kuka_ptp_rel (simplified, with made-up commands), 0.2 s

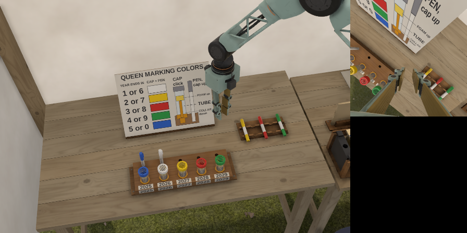R joints 43 50 94 7 40 10, 649 -542 170, 1 10 -100, -85 -52 -6, 29. Torso joints 290. Base. Camera 936 572 1540, -5 -64 -77, -99 15 -6

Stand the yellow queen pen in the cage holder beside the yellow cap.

PTP_REL {A1 2.75, A2 1.88, A3 -3.97, A4 2.29, A5 8.32, A6 0.68}
